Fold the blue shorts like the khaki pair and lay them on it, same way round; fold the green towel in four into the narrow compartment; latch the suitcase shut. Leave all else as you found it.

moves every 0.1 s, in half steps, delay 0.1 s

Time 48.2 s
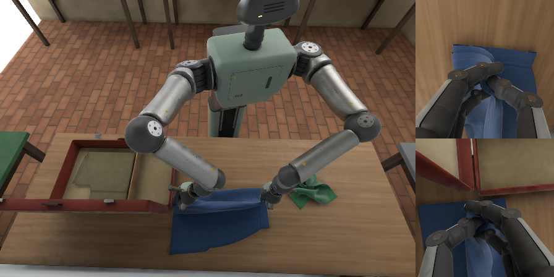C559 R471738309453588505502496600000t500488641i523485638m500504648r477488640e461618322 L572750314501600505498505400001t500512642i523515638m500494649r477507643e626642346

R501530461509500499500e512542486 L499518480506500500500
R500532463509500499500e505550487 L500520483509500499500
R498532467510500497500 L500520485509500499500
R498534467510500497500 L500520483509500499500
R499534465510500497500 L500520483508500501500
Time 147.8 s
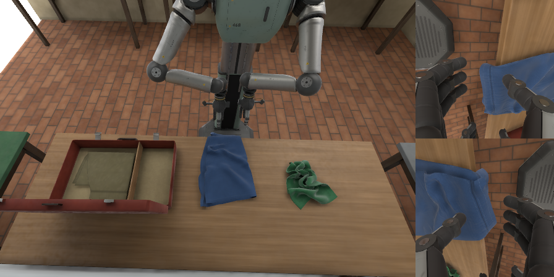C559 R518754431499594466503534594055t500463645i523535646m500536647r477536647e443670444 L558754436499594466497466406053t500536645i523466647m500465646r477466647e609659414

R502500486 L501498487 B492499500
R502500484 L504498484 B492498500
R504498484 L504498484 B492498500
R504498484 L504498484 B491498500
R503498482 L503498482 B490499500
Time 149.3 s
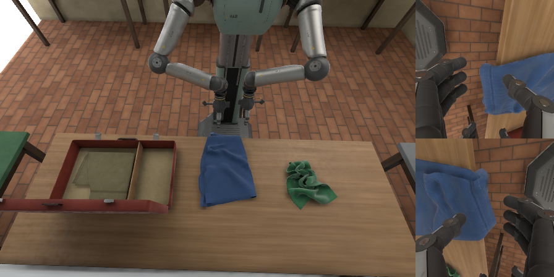C559 R518754431499594466503534594055t500463645i523535646m500536647r477536647e444667455 L558754436499594466497466406053t500536645i523466647m500465646r477466647e617650428

R505500472 L503498471 B485497500
R505498472 L505498472e509480493 B485497500
R503498471 L505498472 B484498500
R504498469 L505498472 B484498501
R506498470 L505498472 B484497500
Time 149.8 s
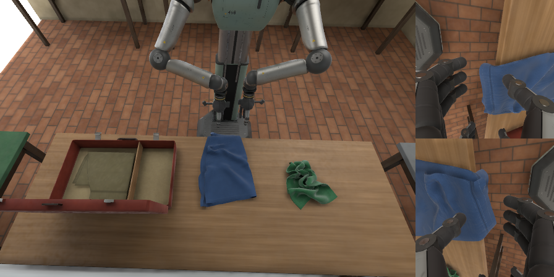C559 R518754431499594466503534594055t500463645i523535646m500536647r477536647e445665460 L558754436499594466497466406053t500536645i523466647m500465646r477466647e618645435

R508498469 L505498467 B483497500
R504498469 L505498467 B483497500
R504498469 L504498469 B483497500
R504498469 L505498467 B483497500
R505498467 L504498469 B483498500
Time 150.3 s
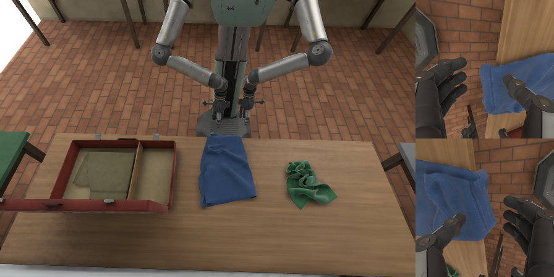C559 R518754431499594466503534594055t500463645i523535646m500536647r477536647e446664467 L558754436499594466497466406053t500536645i523466647m500465646r477466647e619642443

R505498465 L505498467 B483497500
R507498468 L505498467 B483497500
R505498467 L505498465 B482497501
R504498469 L504498469e502486494 B482497501
R504498469e514488482 L507498468 B483497500
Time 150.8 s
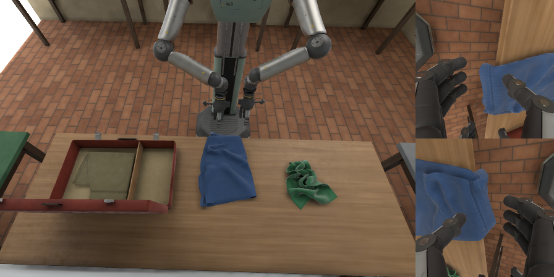C559 R518754430499594466503534594055t500463645i523535646m500536647r477536647e448663473 L558754436499594466497466406053t500536645i523466647m500465646r477466647e619640452

R504498469 L505498467 B483497500
R503498467 L505498467 B483497500
R505498465 L505498467 B483497500
R507498468 L504498469 B483498500
R506498470 L506498470 B483498500
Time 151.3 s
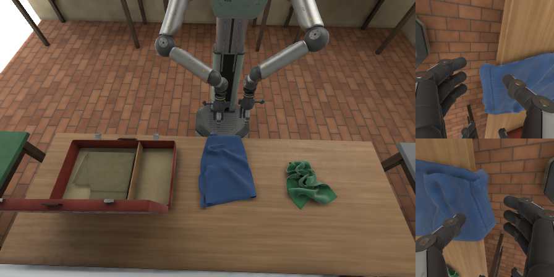C559 R518754430499594466502534594055t500463645i523535646m500536647r477536647e450660477 L558754436499594466497466406053t500536645i523466647m500465646r477466647e618638459

R503498471 L506498470 B483497500
R506498470 L505498467 B483497500
R504498469 L502498468 B483497500
R504498469 L504496469 B484497500
R503498471 L505498472 B485497500
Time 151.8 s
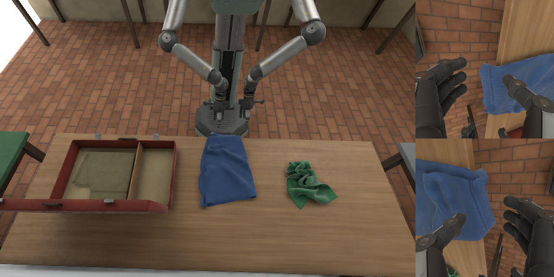C559 R519754431499594466502534594055t500463645i523535646m500536647r477536647e454659484 L558754436499594466497466406053t500536645i523466647m500465646r477466647e617637468

R503498471 L505498472 B485498500
R504498474 L504498474 B485498500
R505498472 L502498473 B485497500
R504498474 L504498474 B485497500
R503498476 L502498475e488498497 B486498501
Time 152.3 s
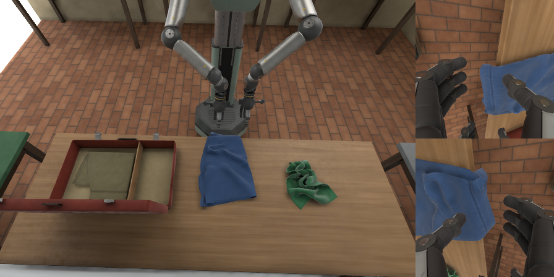C559 R519754431499594466502534594055t500463645i523535646m500536647r477536647e458658491 L558754436499594466497466406053t500536645i523466647m500465646r477466647e614637478

R503498477 L503498476e488498497 B486498501
R503498476 L505498476e488500497 B487498500
R503498476 L505498476e492500499 B487498500
R503498477 L503498477e490500498 B488498500
R502498479 L503498477 B488498500
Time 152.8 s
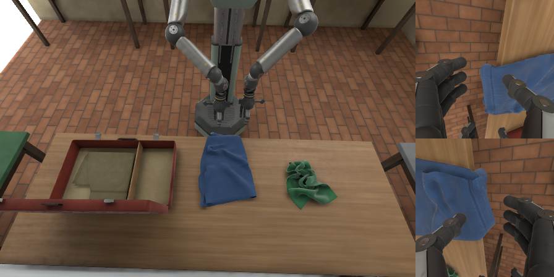C559 R519754431499594466502534594055t500463645i523535646m500536647r477536647e462656496 L559754436499594466497466406053t500536645i523466647m500465646r477466647e611636484

R502498479 L502498479 B489498500
R501496481 L503496482 B489498500
R503498482 L502498484 B489498500
R502498484 L502498484 B490498500
R503498486 L502498484 B491499500
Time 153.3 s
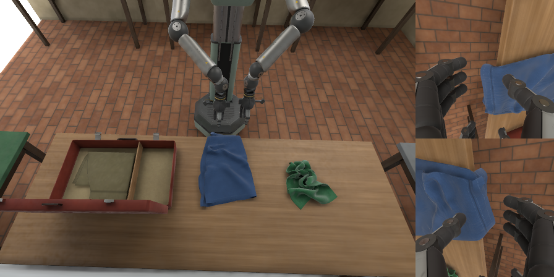C559 R519754431499594465502535594055t500463645i523535646m500536647r477536647e466656501 L558754437499594466497466406053t500536645i523466647m500465646r477466647e608636490

R503498486 L502498484 B492499500
R502498486 L503498486 B492499500
R501498487 L503498488 B493498500
R502498490501500498500 L500498489 B493499500
R501498492 L499498491 B494499500
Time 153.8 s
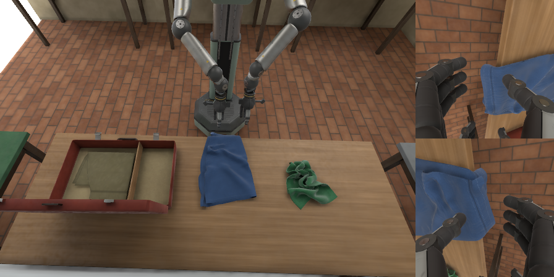C559 R519754431499594466502534594055t500463645i523535646m500536647r477536647e469655504 L559754436499594466498466406053t500536645i523466647m500465646r477466647e606636494

R499496491 L501498492 B494499500
R500496494 L503498493499500502500 B495499500
R500498494 L500498494 B496499500
R502498496 L502498496 B497500500
R501498498 L501498498 B497500500
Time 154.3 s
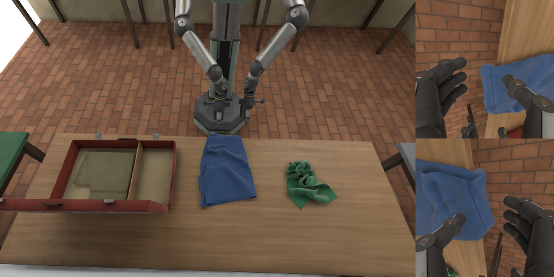C559 R519754431500594466502534594055t500463645i523535646m500536647r477536647e472654506 L558754437499594466498466406053t500536645i523466647m500465646r477466647e605637497

R498498499 L501498498
B499499500
R499498502 L500498500
hold
hold
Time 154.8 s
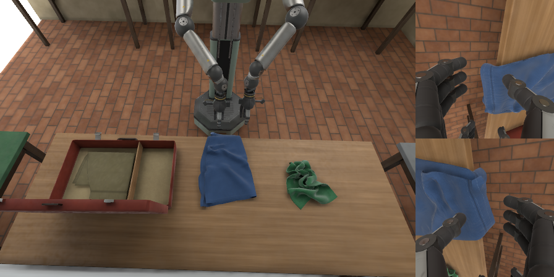C559 R519754431499594466503534594055t500463645i523535646m500536647r477536647e472654506 L558754436499594466498466406053t500536645i523466647m500465646r477466647e605637497

hold
hold
R498496504
L499496502
Re503506497 Le498506499
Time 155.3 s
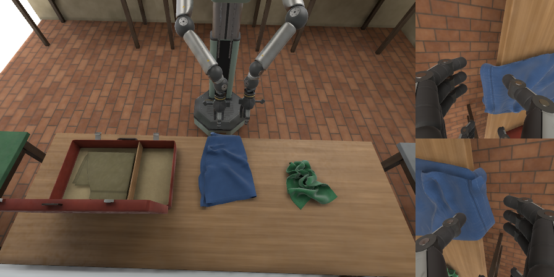C559 R519754431499594466502534594055t500463645i523535646m500536647r477536647e472654506 L558754436499594466498466406053t500536645i523466647m500465646r477466647e605637497

hold
Re500510496 Le501508498
Re498512495 Le503508497
Re496514494 Le503510497
R502494501e498512495 Le503510497
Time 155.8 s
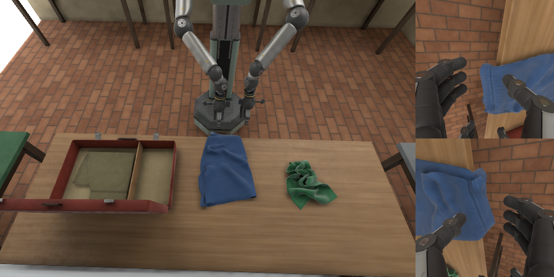C559 R519754431499594466503534594055t500463645i523535646m500536647r477536647e469657505 L558754436498594465498465406053t500536645i523466647m500465646r477466647e607638496

Re496516494 Le505512498
Re495518496 Le505512498
Re493520495 L501496503e505514498
R499496502e494520493 Le506514496
Re494522493 Le506516496
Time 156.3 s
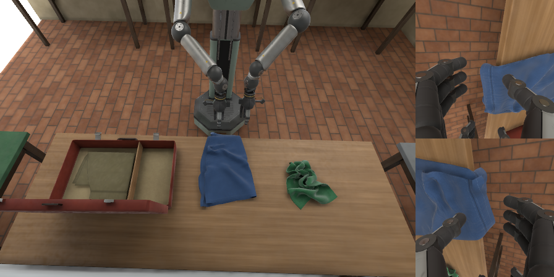C559 R519754431500594466503534594055t500463645i523535646m500536647r477536647e466662504 L558754436499594465498465406053t500536645i523466647m500465646r477466647e610641496

Re494522493 Le505516498
Re496522494 Le505518498
R499496502e497524492 Le507518499
Re497524492 Le505518498
Re497526492 Le505520498
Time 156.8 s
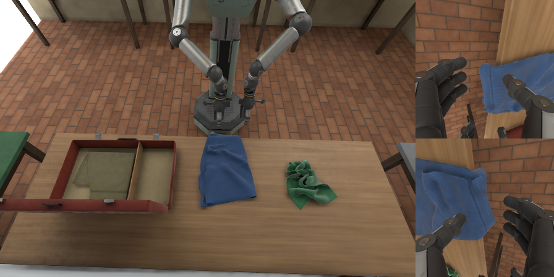C559 R519754431500594466502534594055t500463645i523535646m500536647r477536647e464667503 L558754436499594465498465406053t500536645i523466647m500465646r477466647e612644495

Re499526493 L499496502e506522500
Re500524494 Le504520500
R499498502e500522494 Le503520499
Re500522494 Le503520499
Re502524494 Le502520501
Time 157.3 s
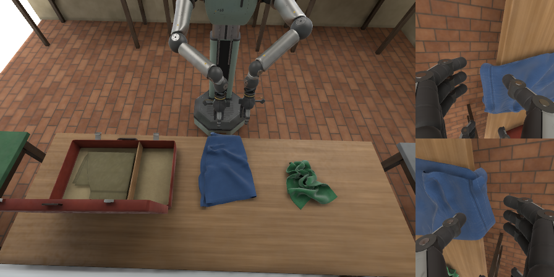C559 R519754431500594466503534594055t500463645i523535646m500536647r477536647e462674501 L558754436499594465498465406053t500536645i523466647m500465646r477466647e615649496

Re502522494 Le502518501
Re502520494 Le502518501
Re502520494 Le502520501
Re502520494 Le502520501
Re504520495 Le501520503
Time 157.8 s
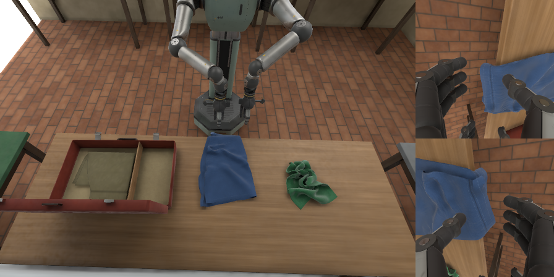C559 R519754431500594466503534594055t500463645i523535646m500536647r477536647e461681500 L558754436499594465498465406053t500536645i523466647m500465646r477466647e617654496

Re504518495 Le499518502
Re504518495 Le499518502
R499498502e504518495 L499498502e499520502
Re504514495 Le499520502
Re503506493 L498500504e499518502
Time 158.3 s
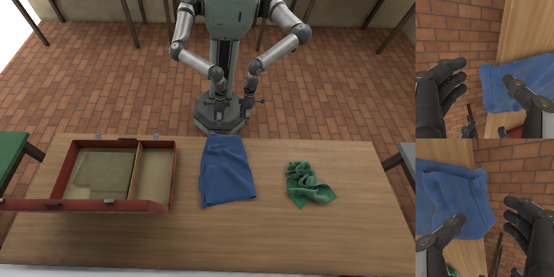C559 R519754431500594466503534594055t500463645i523535646m500536647r477536647e461685499 L558754436499594465498465406053t500536645i523466647m500465646r477466647e618658497

Re503502493 Le499520502
Re502502494 Le499520502
R499498502e502500496 Le499516502
R499500502e503500497 Le497514501
Re503500497 Le497512501
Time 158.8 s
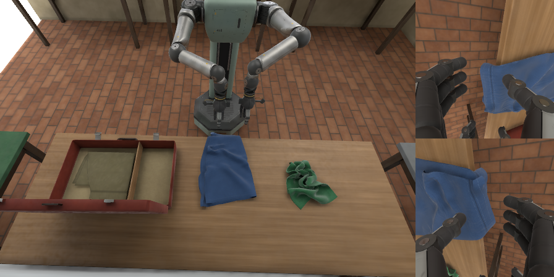C559 R519754431500594466503534594055t500463645i523535646m500536647r477536647e460686497 L558754436499594465498465406053t500536645i523466647m500465646r477466647e619663498

hold
Re503500499 Le496508500
L499500502
hold
hold
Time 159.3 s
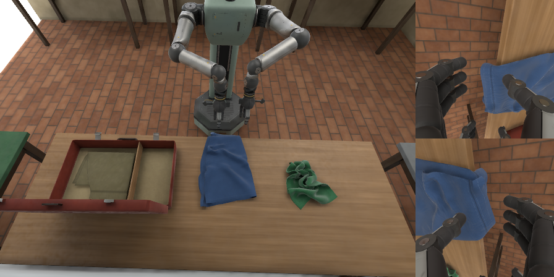C559 R519754431500594466503534594055t500463645i523535646m500536647r477536647e460685497 L558754436499594466498466406053t500536645i523466647m500465646r477466647e619664498

hold
hold
R498502504497500501500 L499500502
R497510507488500502500t500496500i500504500m500504500r500503500e486502503 L494510504491500501500t500504500i500496500m500497500r500496500
R493518512480502501500t500493500i500508500m500507500r500507500e469502507 L486520507482502501500t500507500i500493500m500493500r500493500
R491522516477500499500t500489500i500511500m500510500r500510500e459498509 L484524508478502502500t500510500i500490500m500490500r500490500
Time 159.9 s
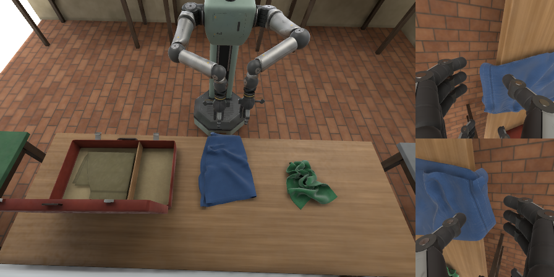C559 R519755431499593463502537593056t500462645i523536646m500536647r477536646e459686497 L558755436499593463498463407054t500536645i523465647m500465646r477465647e619664498

R491524516477500499500t500488500i500512500m500512500r500512500e464500509 L484524508476500501500t500512500i500489500m500488500r500488500
R490526513478500500500t500488500i500511500m500512500r500511500e473506508 L484524507478500502500t500513500i500488500m500488500r500488500
R493524512478498500500m500508500r500508500e477516510 L484524507478500502500t500510500i500490500m500491500r500491500
R493524512476498501500 L486526507478500502500i500494500
R493524512476500501500 L486524507478500502500r500497500
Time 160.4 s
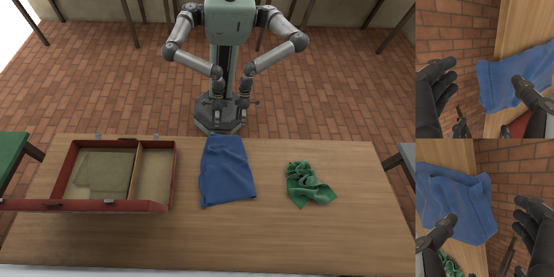C559 R516762434499582442502558582087t500447645i523552647m500552647r477552647e448688500 L553762438497582443498443418085t500552645i523449647m500449647r477449647e619671497

R495526513477500499500e478536512 L484526507476500501500
R495526511477498499500e474540515 L484526507476500501500
R494526510476498501500 L487526505478502502500
R494526509476500501500 L490526504478502502500
R498526510477500499500 L491528507476500501500
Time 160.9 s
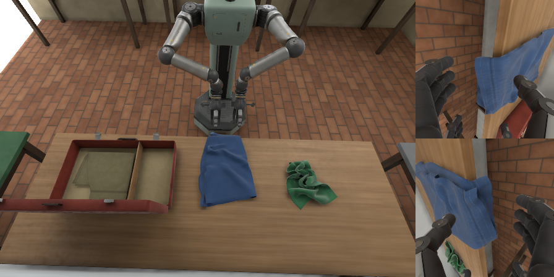C559 R514768436500569427502573569089t500446645i523552647m500552647r477553647e443695503 L549769438496570428498428430088t500554645i523448647m500448647r477447647e617676496

R498526510477498499500 L491528507475500503500
R497526507476498501500 L490528504475502503500
R498526506476498501500 L490528504476502501500
R500528506477498499500 L491528505476502501500
R498528506477500499500 L494528504476500501500
